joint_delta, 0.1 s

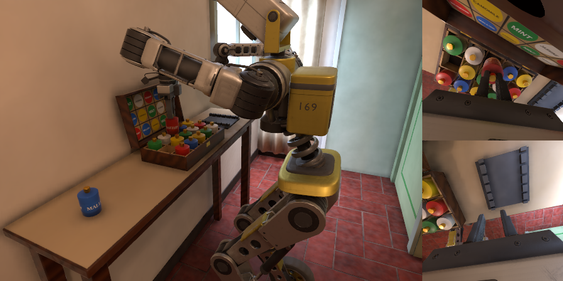R joints 121 74 -112 124 -79 92 -131, 345 -302 142, 0 0 -100, -1 -100 0, 34. L joints 112 9 -108 86 -67 78 -95, 437 -14 137, 0 0 -100, 24 -97 0, 15. Torso joints 319. Base. Camera -134 808 436, 41 -83 -39, -90 -43 -3

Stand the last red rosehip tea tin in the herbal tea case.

L495502497505495493502485 B500500500
